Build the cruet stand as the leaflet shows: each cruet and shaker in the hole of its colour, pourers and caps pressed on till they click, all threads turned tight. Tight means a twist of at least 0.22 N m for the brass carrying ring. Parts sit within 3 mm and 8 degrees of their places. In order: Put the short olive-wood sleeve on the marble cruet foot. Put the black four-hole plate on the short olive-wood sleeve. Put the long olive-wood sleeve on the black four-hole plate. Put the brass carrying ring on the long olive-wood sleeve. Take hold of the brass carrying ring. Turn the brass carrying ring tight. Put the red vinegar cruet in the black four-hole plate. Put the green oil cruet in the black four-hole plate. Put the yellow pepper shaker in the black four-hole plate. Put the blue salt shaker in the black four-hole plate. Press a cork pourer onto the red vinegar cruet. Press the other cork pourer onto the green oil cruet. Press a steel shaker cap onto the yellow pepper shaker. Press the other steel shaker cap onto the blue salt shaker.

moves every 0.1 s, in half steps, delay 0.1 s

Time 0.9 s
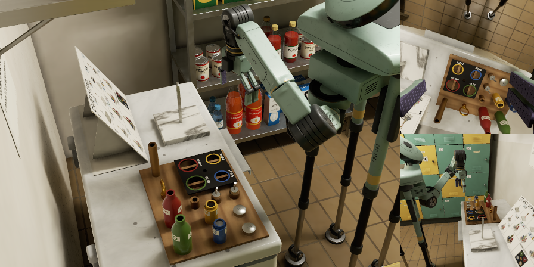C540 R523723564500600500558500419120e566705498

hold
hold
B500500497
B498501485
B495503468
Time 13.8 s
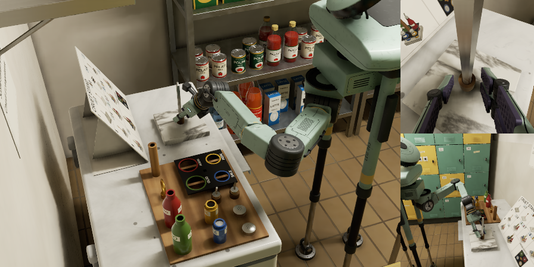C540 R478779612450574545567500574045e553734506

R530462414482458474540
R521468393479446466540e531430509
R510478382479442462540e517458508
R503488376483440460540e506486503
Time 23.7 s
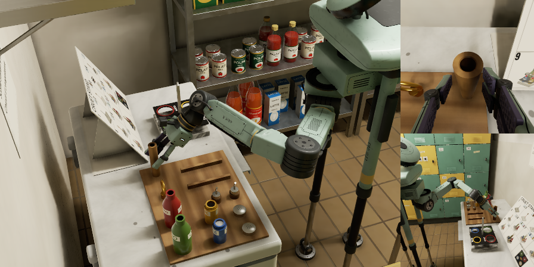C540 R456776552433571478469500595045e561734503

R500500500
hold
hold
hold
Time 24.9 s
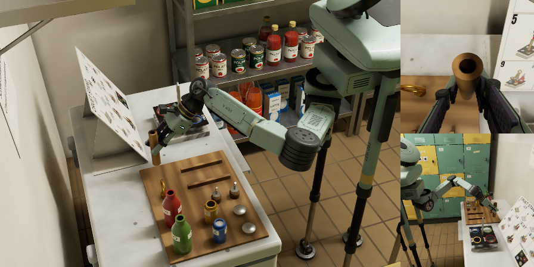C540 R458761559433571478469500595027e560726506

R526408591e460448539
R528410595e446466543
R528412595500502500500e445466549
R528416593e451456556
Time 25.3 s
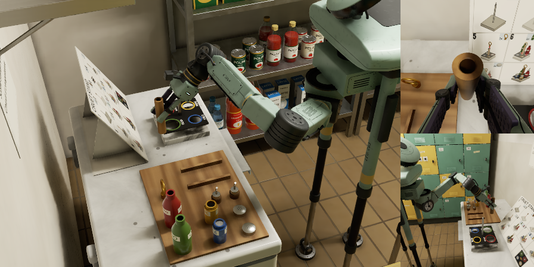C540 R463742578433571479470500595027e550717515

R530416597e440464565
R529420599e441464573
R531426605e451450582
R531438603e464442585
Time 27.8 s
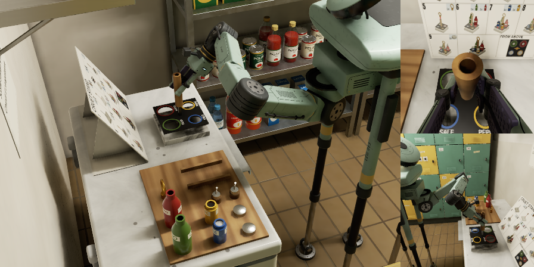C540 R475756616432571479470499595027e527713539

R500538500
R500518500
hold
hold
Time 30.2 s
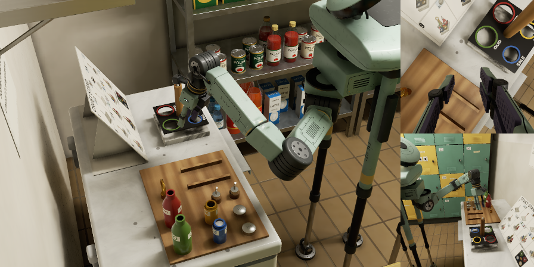C540 R480752566478596520567500575042e558734504

R449522371481540484500e505452510
R449526375479542486500e488462517
R448532379479544488500e472468524
R450544389477542490500e466484523
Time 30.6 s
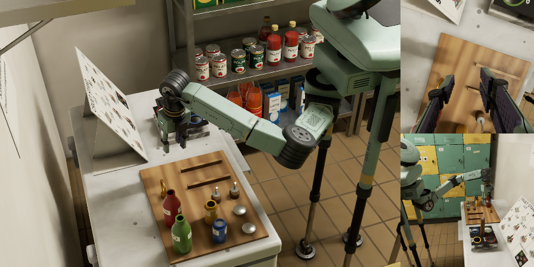C540 R470758539494599512586499551042e555726507

R458552412477538492500
R473552443482530494500
R486542475488518499500
R495526493492508501500
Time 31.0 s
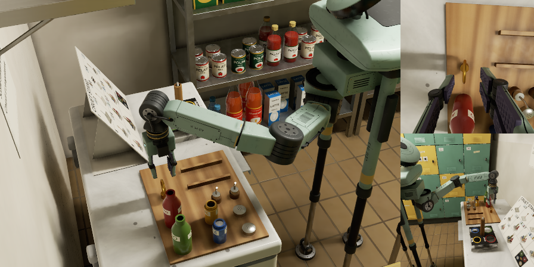C540 R464767526500600502595499531042e550728510

hold
hold
R500500500500500500500
hold
R500504500
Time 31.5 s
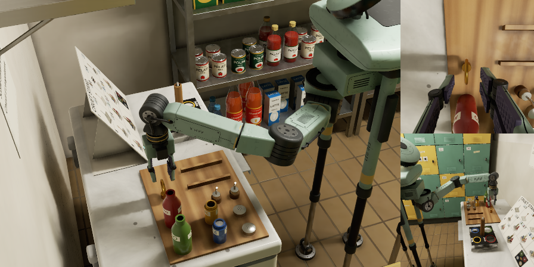C540 R464769526500600500595500530042e550728510

R498518500
R496538498
R498556498
R498568500
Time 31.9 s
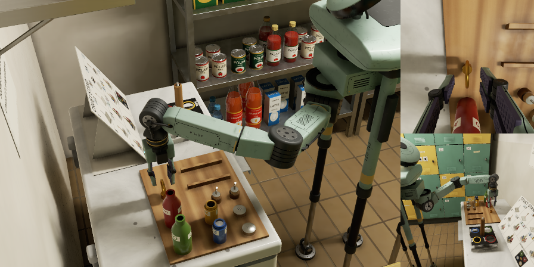C540 R463776526500600500595500530042e550732509

R500564500
R500554500
R500538498
R500524500500500500468
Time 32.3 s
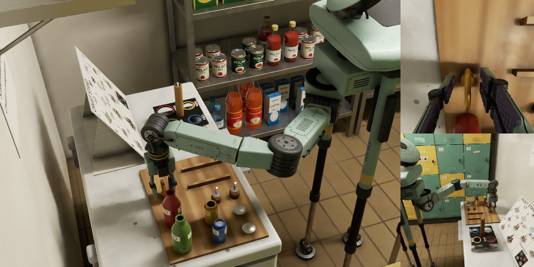C540 R463787526500600500595500530042e551737507

R500514500
hold
R500500500
hold
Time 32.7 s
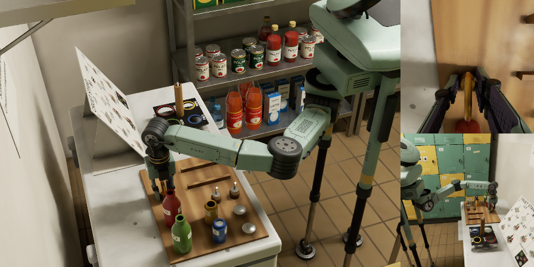C540 R463789526500600500595500530021e551738507

hold
hold
hold
R500496500
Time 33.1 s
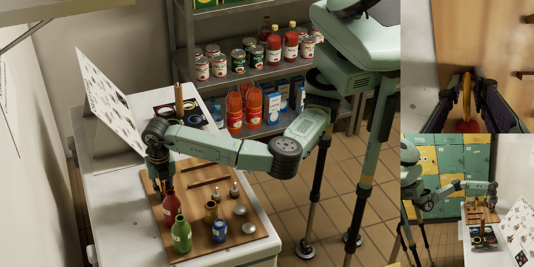C540 R463789526500600500595500530020e551738507

R500484500
R501468506500498500500
R504448524500496500500
R506432547500492500500
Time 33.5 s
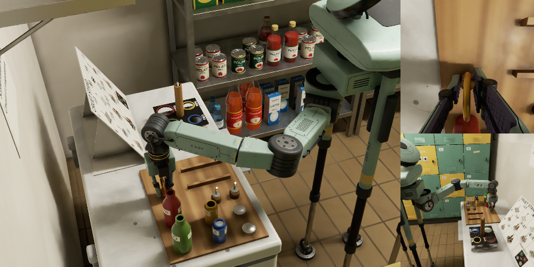C540 R464783528500600500595500531020e551735508

R509424577500488500500
R513424600500486498500
R514426612500486498500
R516426614502484500500
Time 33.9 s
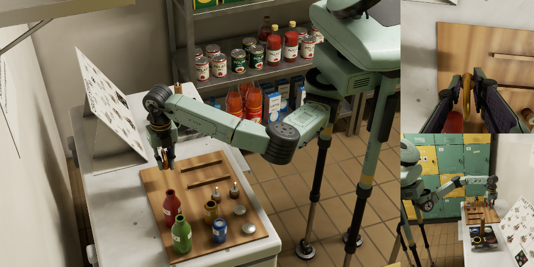C540 R466767547500600499592500540020e547725513

R516426616502484500500
R516426614500484498500
R516428612500484498500
R516426616502484500500
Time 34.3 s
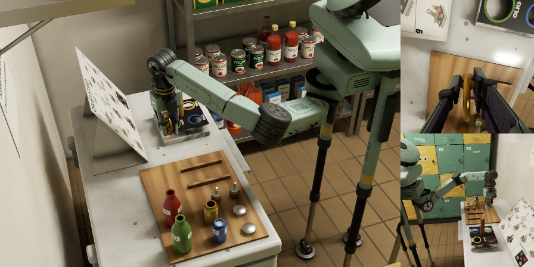C540 R469751571500600499586500551020e541715522

R516428616502484500500
R516432616500482500500
R515440622500480500500
R516452620500480500500e461476575
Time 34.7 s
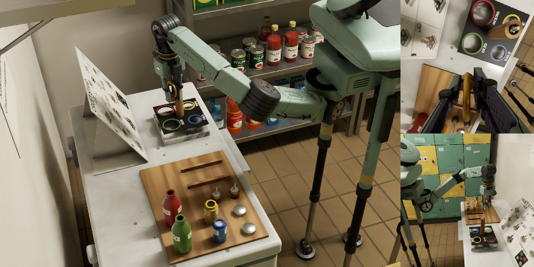C540 R472737596500600499579500562020e534705537

R512476610502482500500e456500564
R508500593502484500500e463506553
R505520559500488500500
R504524528500492500500
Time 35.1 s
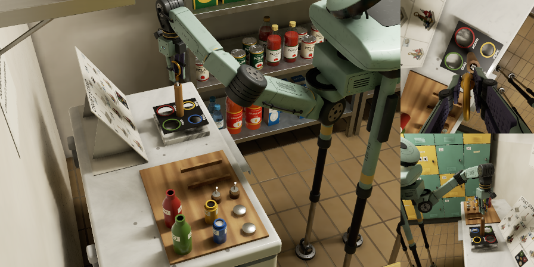C540 R474736615500600499571500570020e527705548

R501520508
R500508500502500500500
hold
R500498500
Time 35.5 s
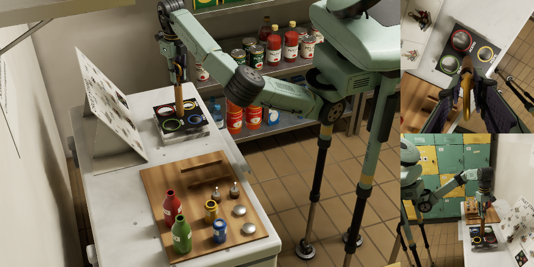C540 R475738616500600500570500571020e527705548

hold
R500504500500500502500
R500508500498500504500
R500510500
R500510500
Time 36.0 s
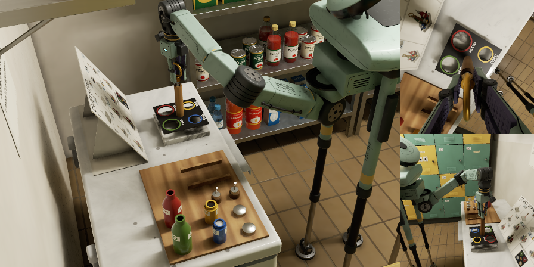C540 R474739616499600499570502571020e527706547

R500510500
R500510500
R500510500
R500512498
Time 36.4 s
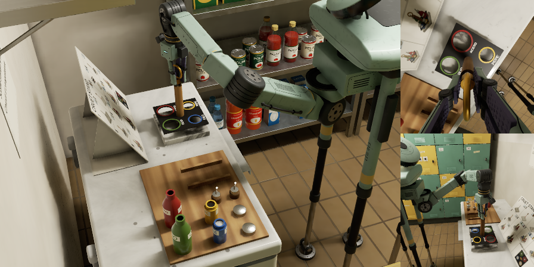C540 R474742616499600499570502571020e527706547

R502512498
R500510500
R500500500
hold
hold
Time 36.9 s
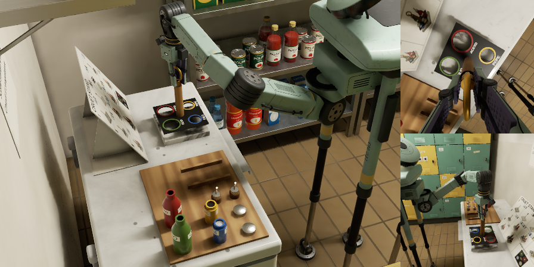C540 R474743616498600499570502571020e527707546

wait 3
R500500500500520500500
R500502500500542500500
R500502500500570500500
R500502500500592498500
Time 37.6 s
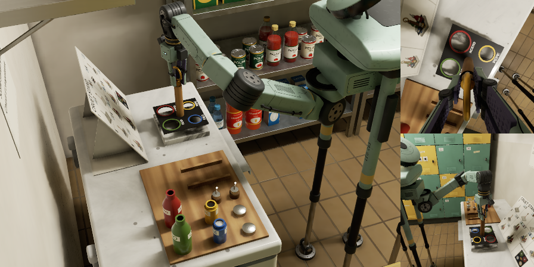C540 R474743616498600499583502556020e525709546

R502502500500606498500
R502502500500610500500
R502502500500612498500
R502502500500610498500e492518499
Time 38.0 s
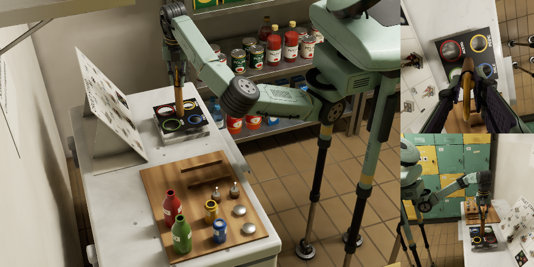C540 R474743616498600501599502484020e522716546

R502502500500608498500e498506498
R502502498500600498500
R502502498500580498500e496508500
R502502498500560500536e506490499
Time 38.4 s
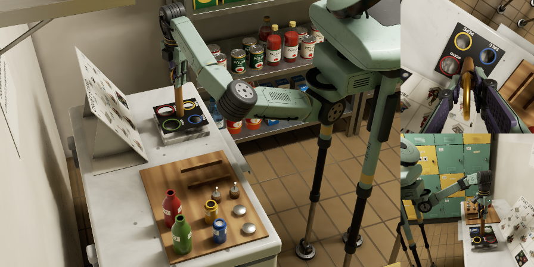C540 R474743616499600502562502421020e521717546

R502502498500532500500
hold
R500502500500502498500
hold
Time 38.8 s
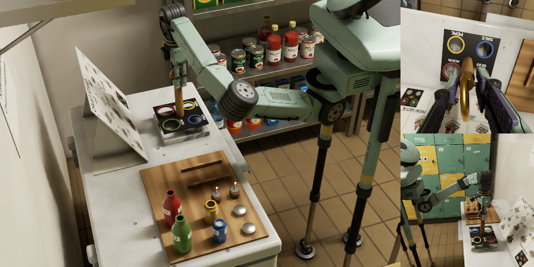C540 R475743616499600502545502411037e522716545

hold
hold
hold
R500498500
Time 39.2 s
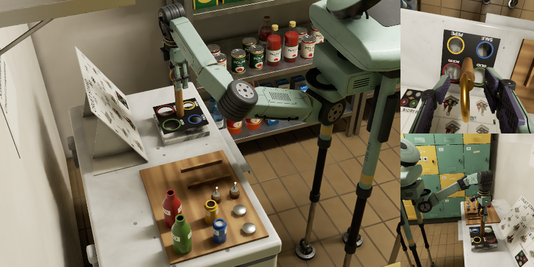C540 R475743616500600502544502410056e522716545

R500488500498500500500
R502476500496500500500
R512468497496500500500
R523468494
